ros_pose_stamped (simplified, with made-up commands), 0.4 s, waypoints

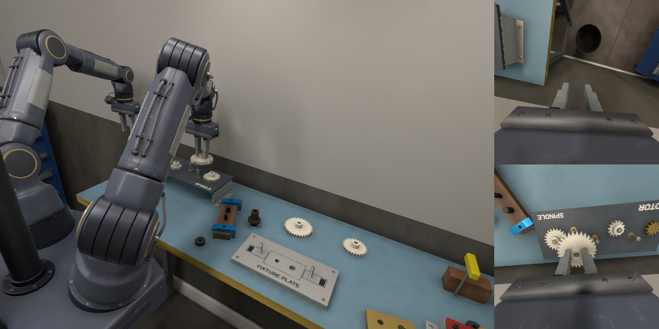R 530 -23 138, 0 0 -100, 1 100 0, 21. L 556 385 125, 0 0 -100, -16 99 0, 31. Base. Camera -176 -568 561, 79 41 -46, 49 -87 7
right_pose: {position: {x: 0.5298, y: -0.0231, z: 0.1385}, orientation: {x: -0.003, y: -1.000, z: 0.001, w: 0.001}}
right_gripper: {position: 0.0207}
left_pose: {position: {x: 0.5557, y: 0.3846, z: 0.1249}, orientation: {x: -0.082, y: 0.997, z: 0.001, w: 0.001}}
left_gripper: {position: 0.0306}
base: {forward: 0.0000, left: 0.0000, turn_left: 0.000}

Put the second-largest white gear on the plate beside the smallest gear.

right_pose: {position: {x: 0.5264, y: 0.0278, z: 0.1305}, orientation: {x: -0.033, y: -0.999, z: -0.001, w: 0.000}}
right_gripper: {position: 0.0150}
left_pose: {position: {x: 0.5558, y: 0.3841, z: 0.1250}, orientation: {x: -0.078, y: 0.997, z: 0.000, w: 0.001}}
base: {forward: -0.0002, left: 0.0002, turn_left: 0.001}
